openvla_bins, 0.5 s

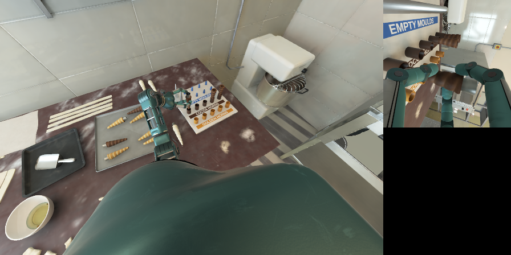R -22 -165 736, 88 -20 43, 39 -20 -90, 34, tips 0 -26 151, 21 12 151, -23 13 151. Base. Camera 1472, 0 -50 -86

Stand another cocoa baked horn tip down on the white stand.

128 142 153 128 128 128 33 128 128 128 129 128 127 128 129 129 128 128 128
